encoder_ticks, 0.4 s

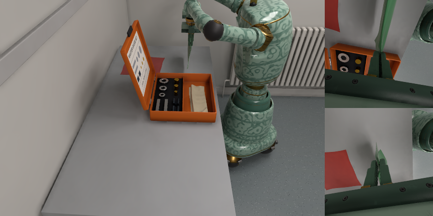R joints 122 31 -89 107 -111 116 -53, 464 -104 219, 0 0 -100, -100 -1 0, 7. L joints 125 34 -93 109 -108 114 -52, 459 121 218, 0 1 -100, -100 -1 0, 3. Torso joints 226. Base. Camera 466 1540 861, 9 -78 -62, -99 -10 -2
3434,2399,1030,3262,788,3370,1447,7,3470,2431,986,3288,824,3340,1459,3,226,0,0,2048

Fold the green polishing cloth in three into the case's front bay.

3460,2390,1030,3233,800,3390,1417,6,3495,2425,990,3262,837,3364,1440,3,226,0,0,2048
